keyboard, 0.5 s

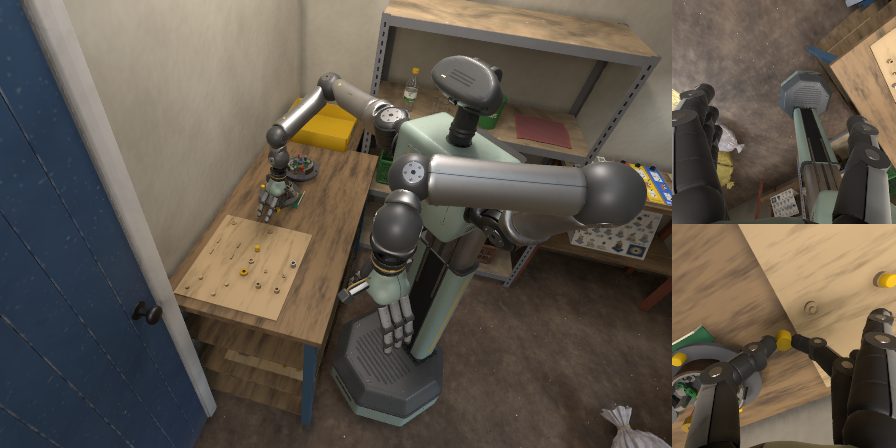R -154 1024 1127, -4 100 -5, -61 -6 -79, 12, tips 0 -16 144, 23 86 142, 0 14 146, -23 78 145. L 125 626 405, 0 100 0, -52 0 86, 126, tips 0 76 145, 23 -74 147, 0 -74 147, -23 -74 147. Base. Camera 1135, 6 70 71, 100 -8 0

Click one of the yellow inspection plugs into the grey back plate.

R> d49 w128 q10 x12
